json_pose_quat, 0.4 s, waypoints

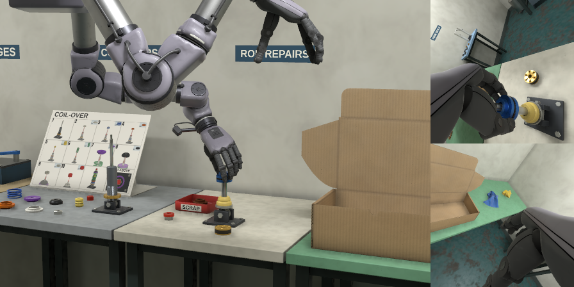R 479 -199 1262, 0 0 -100, 100 0 0, 96, tips 15 -12 123, 26 105 124, 5 106 125, -16 106 122, -40 102 103. L 413 333 921, 30 8 -95, -25 97 0, 39, tips 15 -21 124, 23 -75 125, 5 -75 125, -13 -68 122, -33 -69 110. Base. Camera 182 -1601 1286, 11 98 -14, 99 -11 0
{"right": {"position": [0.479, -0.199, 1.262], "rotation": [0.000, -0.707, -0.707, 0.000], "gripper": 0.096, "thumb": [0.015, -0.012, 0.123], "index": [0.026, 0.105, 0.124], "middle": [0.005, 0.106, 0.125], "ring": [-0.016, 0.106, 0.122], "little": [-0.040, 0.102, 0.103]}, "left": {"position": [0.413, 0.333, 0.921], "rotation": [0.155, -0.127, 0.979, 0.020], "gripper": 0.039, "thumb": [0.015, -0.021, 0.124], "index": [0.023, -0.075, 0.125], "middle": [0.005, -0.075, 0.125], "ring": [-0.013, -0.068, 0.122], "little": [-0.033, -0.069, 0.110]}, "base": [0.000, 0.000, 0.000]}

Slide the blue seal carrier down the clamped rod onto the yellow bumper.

{"left": {"position": [0.413, 0.333, 0.884], "gripper": 0.024, "thumb": [0.016, -0.033, 0.122], "index": [0.022, -0.067, 0.124], "middle": [0.005, -0.070, 0.124], "little": [-0.033, -0.068, 0.110]}}
